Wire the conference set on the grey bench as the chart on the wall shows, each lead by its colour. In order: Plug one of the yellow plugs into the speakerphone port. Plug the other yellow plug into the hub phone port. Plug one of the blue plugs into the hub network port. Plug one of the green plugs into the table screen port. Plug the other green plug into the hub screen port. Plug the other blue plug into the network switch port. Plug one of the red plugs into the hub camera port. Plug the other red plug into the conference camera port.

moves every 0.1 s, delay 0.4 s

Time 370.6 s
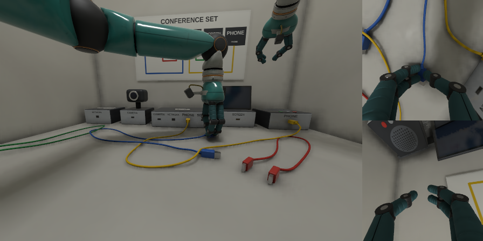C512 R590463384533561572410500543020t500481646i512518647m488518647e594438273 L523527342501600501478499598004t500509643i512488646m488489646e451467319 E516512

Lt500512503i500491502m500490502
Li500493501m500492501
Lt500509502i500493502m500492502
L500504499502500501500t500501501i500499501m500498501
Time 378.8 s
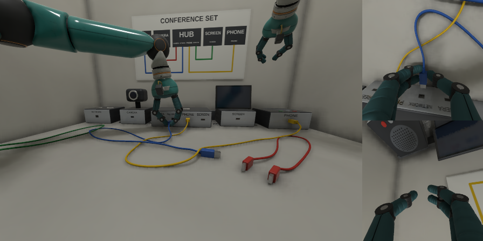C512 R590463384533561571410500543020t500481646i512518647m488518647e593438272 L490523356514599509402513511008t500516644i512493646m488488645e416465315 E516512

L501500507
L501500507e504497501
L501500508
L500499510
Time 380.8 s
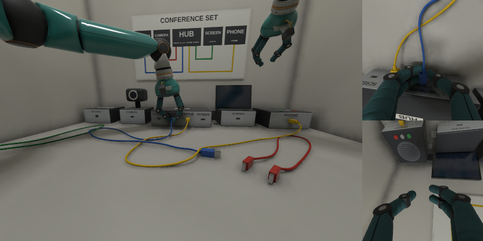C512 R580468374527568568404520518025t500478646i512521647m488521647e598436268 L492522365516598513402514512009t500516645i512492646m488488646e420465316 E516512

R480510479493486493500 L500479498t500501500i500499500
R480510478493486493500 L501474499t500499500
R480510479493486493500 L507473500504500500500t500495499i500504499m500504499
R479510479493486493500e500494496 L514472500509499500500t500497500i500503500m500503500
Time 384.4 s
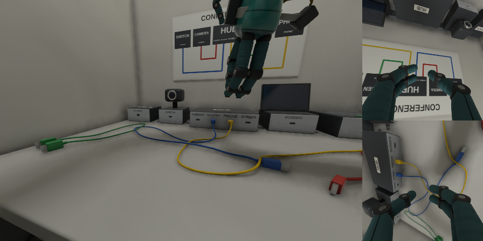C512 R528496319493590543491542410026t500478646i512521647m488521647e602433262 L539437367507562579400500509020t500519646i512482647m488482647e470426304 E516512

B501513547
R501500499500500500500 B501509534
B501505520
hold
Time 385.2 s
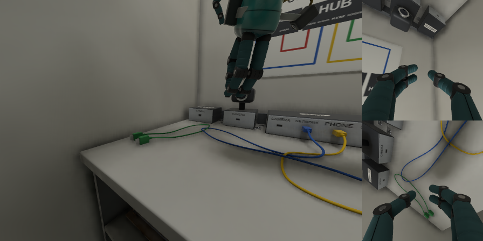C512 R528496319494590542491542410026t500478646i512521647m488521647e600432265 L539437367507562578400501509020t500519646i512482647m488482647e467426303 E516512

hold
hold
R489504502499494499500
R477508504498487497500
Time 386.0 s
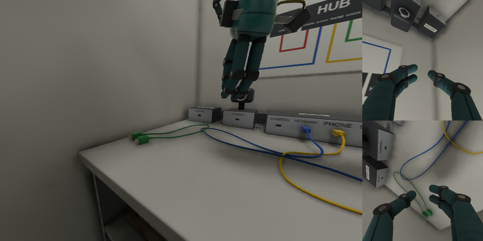C512 R525498320492591541497541409026t500478646i512521647m488521647e598433266 L540437367507562578400500509020t500519646i512482647m488482647e466426303 E516512

R458515508499485498500
R456516508499485498500
R457516508499485499500
R459518508500484499500e465515512
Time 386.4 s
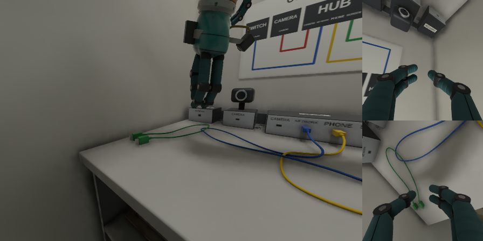C512 R508503323487593536520538410026t500478646i512521647m488521647e585436275 L539437367507562578400500509020t500519646i512482647m488482647e467426303 E516512

R467520507500484499500
R475521505500485499500
R486521503500486500500
R495519501500488500500
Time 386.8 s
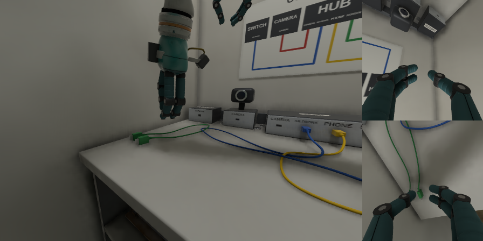C512 R489510326483594531542535416026t500478646i512521647m488521647e570443283 L539437367507562578400500509020t500519646i512482647m488482647e467426303 E516512

R499512500501493500500
R500504500
hold
hold
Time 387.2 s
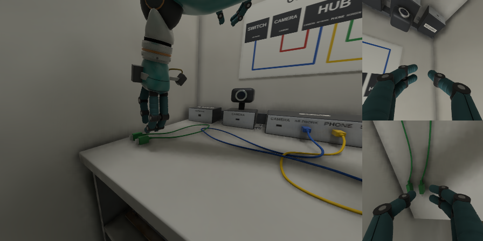C512 R479519328478594526560534427026t500478646i512521647m488521647e561450286 L539437367507562578400500509020t500519646i512482647m488482647e467426303 E516512

R499509503t500503500i500497500m500497500
R498517505t500506498i500496499m500495499
R498517504499499500500t500503500i500497500m500497500
R499511502t500506499i500496499m500495499
R498506502500500500500t500499501i500499500m500501500
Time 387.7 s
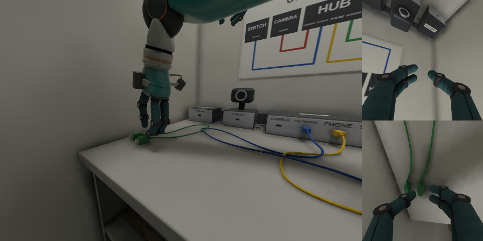C512 R479521328477594526563534430026t500478646i512521647m488521647e561453287 L539437367507562578400500509020t500519646i512482647m488482647e467426303 E516512

R496504503m500501500
R495504505t500497501
R495505505
R496505505498500498500
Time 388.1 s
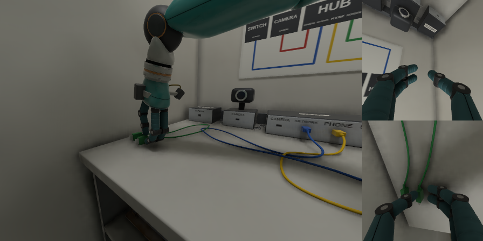C512 R479527330477594525563534430017t500483645i512517646m488517647e559457287 L539437367507562578400500509020t500519646i512482647m488482647e467426303 E516512

R496504504496500496500
R497503503492500493500
R499502501488500489500t500501499
R499503500486500487500t500502499
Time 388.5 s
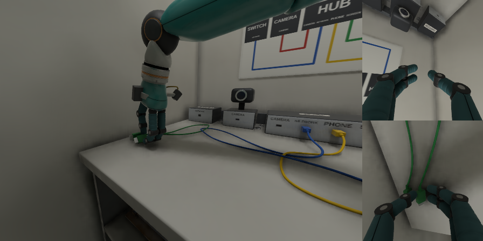C512 R477528332477594526563534430020t500480646i512517646m488517647e557458288 L539437367507562578400500509020t500519646i512482647m488482647e467426303 E516512

R499503499486500488500i500501500
R500503499490500492500i500501501
R500503499495500496500i500502501
R500503500
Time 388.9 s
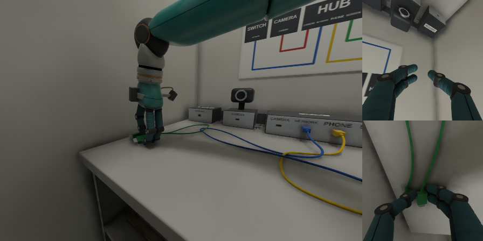C512 R476529333487598515566520427020t500480646i512517646m488517646e547461288 L539437367507562578400500509020t500519646i512482647m488482647e467426303 E516512

R500504500t500501500
Ri500503501
Rt500499500i500497501m500496500
Ri500496500m500495500
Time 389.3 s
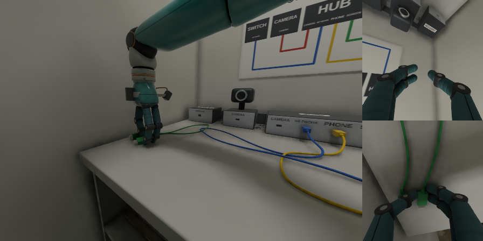C512 R476530333499600500567500425018t500481645i512516646m488517647e534464285 L539437367507562578400500509020t500519646i512482647m488482647e467426303 E516512

hold
Ri500495500m500501500
Rt500499500i500496500
Ri500496501
Ri500496500
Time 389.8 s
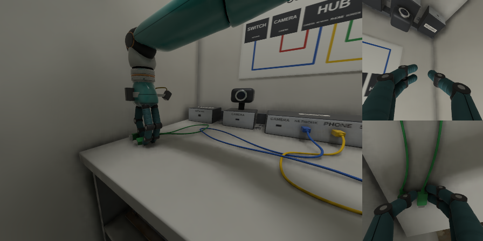C512 R476530332500600500567500425018t500480645i512515646m488516647e533464285 L539437367507562578400500509020t500519646i512482647m488482647e467426303 E516512

Ri500496500
Ri500495500
Ri500501500
Rt500506498i500496498m500494498
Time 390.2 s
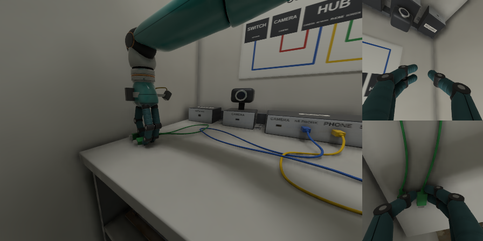C512 R476530332500600500567500425016t500480645i512511646m488516647e533464285 L539437367507562578400500509020t500519646i512482647m488482647e467426303 E516512

Rt500513495i500491496m500489496
Rt500518493i500486494m500485494
R500502500
R500501500m500487495
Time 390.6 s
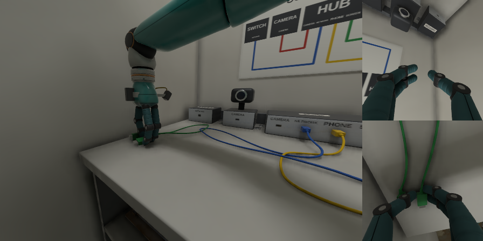C512 R476530332500600500567500425016t500479645i512508646m488517647e533464285 L539437367507562578400500509020t500519646i512482647m488482647e467426303 E516512

R500497500
R500491500
R500484501e500488499
R501482501
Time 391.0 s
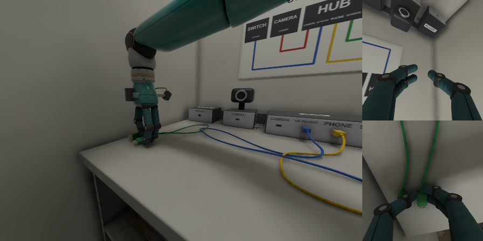C512 R476530332500600500567500425012t500482644i512507645m488514646e533464285 L539437367507562578400500509020t500519646i512482647m488482647e467426303 E516512

R501488501
R500496500
hold
hold
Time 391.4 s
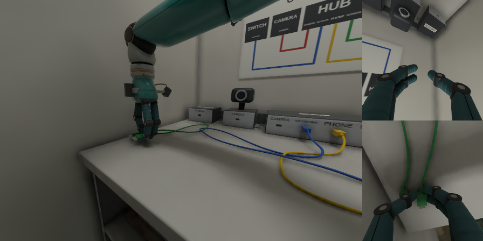C512 R476526332500600500567500426012t500482644i512507646m488514646e533461285 L539437367507562578400500509020t500519646i512482647m488482647e467426303 E516512

E498500
E482500
E452500
E419500
E396500
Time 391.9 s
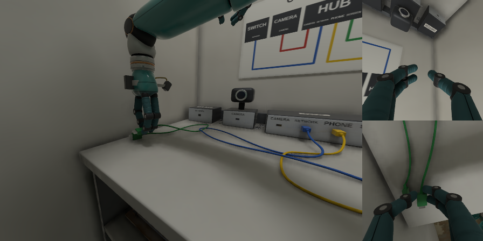C512 R476523333500600500567500425012t500482644i512507646m488514646e533459285 L539437367507562578400500509020t500519646i512482647m488482647e467426303 E516512

E390500
E405500
E436500
hold
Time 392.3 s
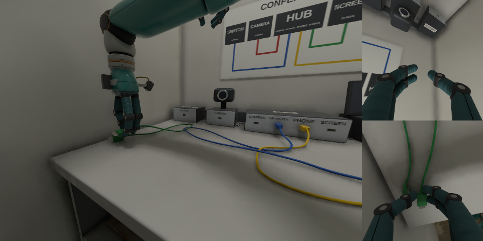C512 R459523327500600500578500437012t500482644i512507646m488514646e524459290 L516437372494562579400500493020t500519646i512482647m488482647e455426297 E507512

hold
hold
hold
hold
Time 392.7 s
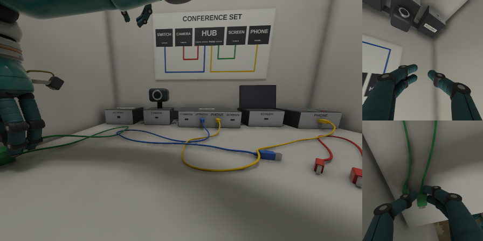C512 R422523302500600500597500474012t500482644i512507646m488514646e496459294 L456437366463562569412500453020t500519646i512482647m488482647e430426272 E483512

hold
R507491503500506500500
R517483506501513500500
R532483513501519500500
R545490518500523500500e546481536
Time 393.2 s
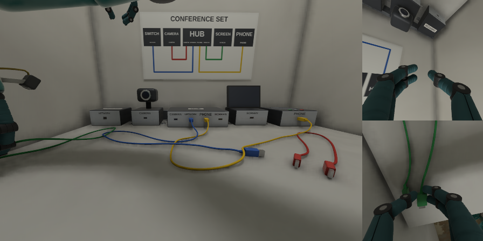C512 R419523298500600500598500479012t500482644i512507646m488514646e493459293 L450437363460562568414500449020t500519646i512482647m488482647e428426269 E480512

R551495520499525501500e551481535
R552496520499525500500
R552498520499525500500
R552498520499526500500e552489520
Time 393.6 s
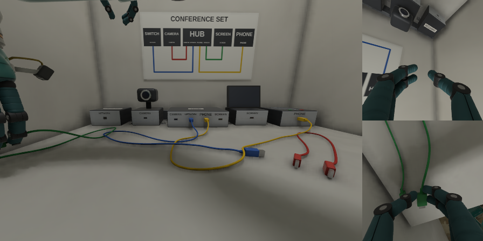C512 R426518301499600501593501462012t500482644i512507646m488514646e501454301 L450437363460562568414500449020t500519646i512482647m488482647e428426269 E480512

R552499520499526500500e551489515
R552498520499525500500e551491512
R552499520499525500500e550495508
R551500520499525500500e552494504
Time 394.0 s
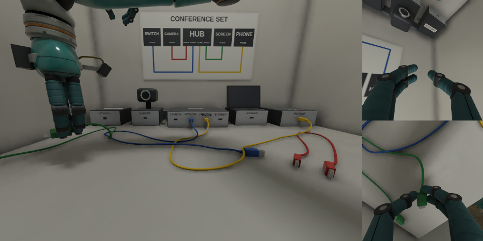C512 R448517310498600500572502431012t500482644i512507646m488514646e523448315 L450437363460562568414500449020t500519646i512482647m488482647e428426269 E480512

R551499520499525500500e551493500
R552499520499525500500
R552500520498525500500
R551500520498525500500
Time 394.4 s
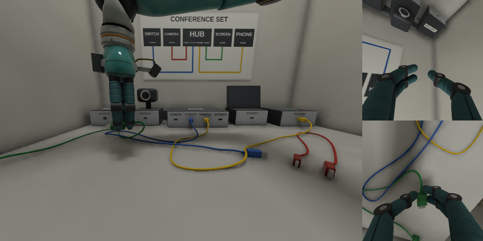C512 R471516318496600500541502409012t500482644i512507646m488514646e546444320 L450437364460562568414500449020t500519646i512482647m488482647e428426269 E480512

R551499520499525500500e547497487
R551499520499525500500
R551499519498525500500
R552500520498525500500
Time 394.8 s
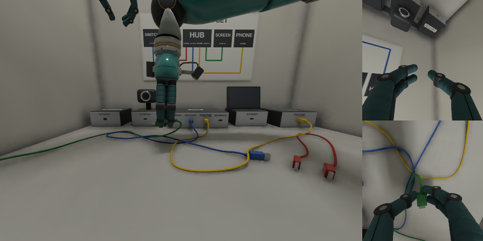C512 R493517327495600500505500400012t500482644i512507646m488514646e569443319 L450438363460562568414500449020t500519646i512482647m488482647e428426269 E480512

R552501521499526500500
R551500521499525500500e534502479
R550500520498525501500e528501480
R550500521498525501500
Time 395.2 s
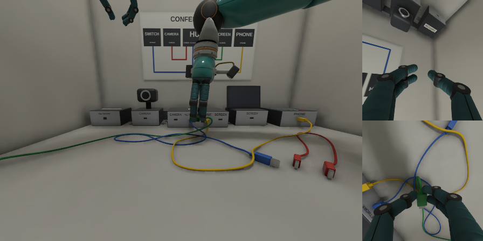C512 R515516335494600500467498406012t500482644i512507646m488514646e589443313 L450437363460562568414500449020t500519646i512482647m488482647e428426269 E480512

R550500521498525500500
R552501522498525500500
R550501522498525501500
R549502522498525501500
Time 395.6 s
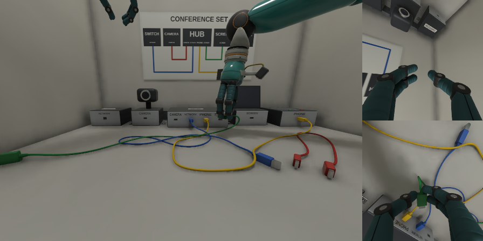C512 R538516344493600500434495425012t500482644i512507646m488514646e604444305 L450437363460562568414500449020t500519646i512482647m488482647e428426269 E480512

R542504522498525500500
R534506522498524500500
R521509520499519500500e495500506
R509511518499514500500
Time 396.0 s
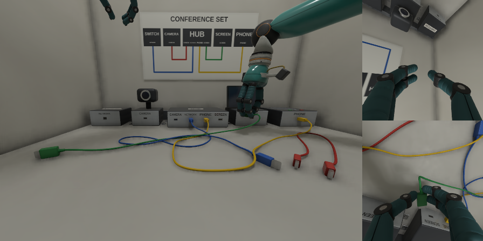C512 R560516354491600499411492455012t500482644i512507646m488514646e613447298 L450437363460562568414500449020t500519646i512482647m488482647e428426269 E480512

R502507511500508500500
R501504503
hold
hold
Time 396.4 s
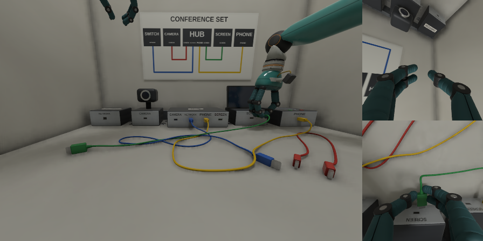C512 R575519363490599500401490488012t500482644i512507646m488514646e614448297 L450437363460562568414500448020t500519646i512482647m488482647e428426269 E480512

R501504500498500503500
R502508501496501505500
R501507501497501503500
hold
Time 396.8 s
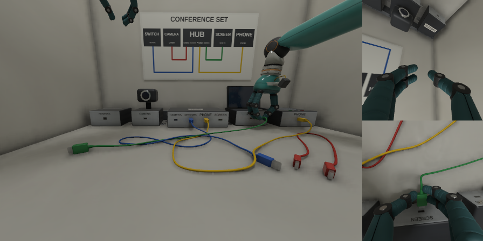C512 R576521365490599500401490495012t500482644i512507646m488514646e612449299 L450437363460562568414500448020t500519646i512482647m488482647e428426269 E480512

hold
hold
R500499504501500501500
R501499508501499502500
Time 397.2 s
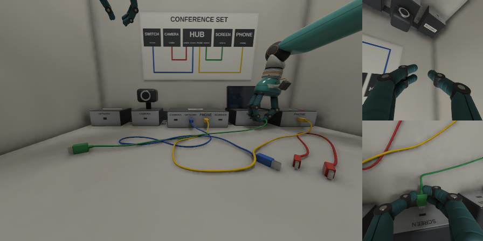C512 R576524365486599497401486496012t500482644i512507646m488514646e611450300 L450437363460562568414500449020t500519646i512482647m488482647e428426269 E480512

R500500510
R500500510
R499500508501500500500
R500500506
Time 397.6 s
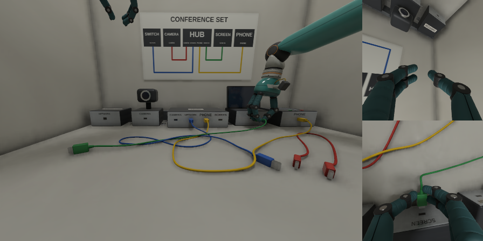C512 R576523367485599497401485496012t500482644i512507646m488514646e611450300 L450437363460562568414500449020t500519646i512482647m488482647e428426269 E480512

R501500505
R500500506
R499500508
R499500510
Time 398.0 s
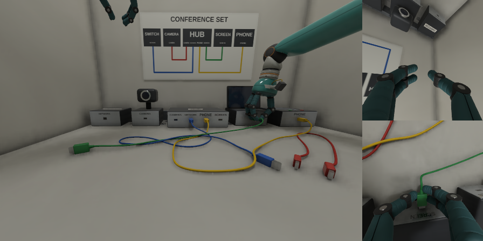C512 R576523370484599498401484495012t500482644i512507646m488514646e609451302 L450437363460562568414500448020t500519646i512482647m488482647e428426269 E480512

R500500509
hold
R499500506
hold
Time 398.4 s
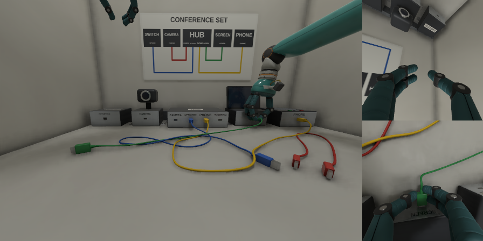C512 R576524372484599497401484495012t500482644i512507646m488514646e608451304 L450437363460561568414500448020t500519646i512482647m488482647e428426269 E480512

hold
hold
R500499502 L503494500
R500499500 L506489499
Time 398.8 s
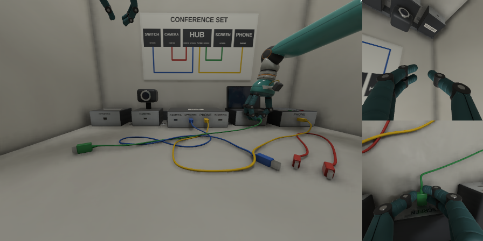C512 R576524373484599497401484495012t500482644i512507646m488514646e607452305 L450437363460562568414500448020t500519646i512482647m488482647e428426269 E480512

R500499499 L506491499
R500499499500500500500
Rt500512496i500494497m500492497
Rt500502500i500506500m500501500
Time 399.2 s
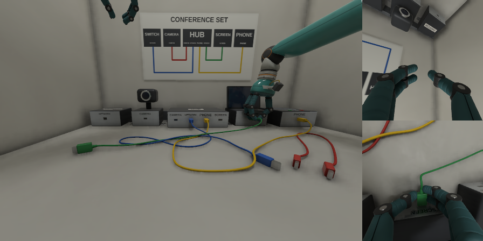C512 R576524373484599498401484495012t500482644i512507646m488514646e607451305 L451435363460562568414500449020t500519646i512482647m488482647e429425269 E480512

Rt500495501i500515501m500508501
Rt500494501i500516501m500509501
Rt500494501i500512501m500508501
Rt500497500i500505500m500503500
